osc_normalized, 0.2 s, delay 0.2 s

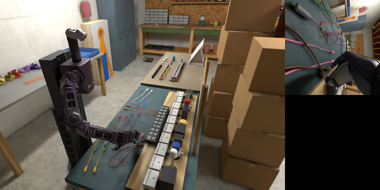R 522 -284 44, 57 23 -79, -36 93 0, 16, tips 13 19 104, 13 60 105, 5 36 63, -8 34 55, -18 33 50. Base. Camera 701 -1062 838, -16 85 -50, 99 17 -2

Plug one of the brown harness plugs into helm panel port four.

[0.012, 0.006, -0.047, -0.003, -0.001, 0.004, 0.81, 0.000, 0.011, 0.000, 0.000, -0.019, 0.001, 0.000, 0.000, 0.000, 0.000, 0.000, 0.000, 0.000, 0.000, 0.000, 0.000, 0.000, 0.000]
